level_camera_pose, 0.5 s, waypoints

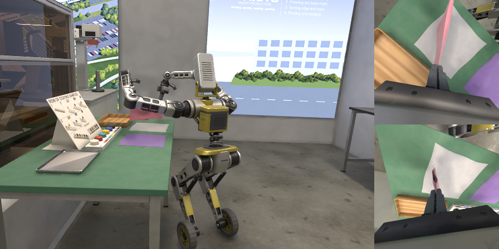R -198 279 1995, -25 96 -14, 50 0 -87, 2. L -376 279 1891, 25 95 16, 50 1 -86, 2. Base. Camera 460, 1 22 98, 100 -5 0
R451570749475596486550500413002 L406570723525595516550501414002 B500500500

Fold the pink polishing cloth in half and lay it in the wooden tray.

R451570749475596485550500413003 L406570722525595516550501414003 B541506679
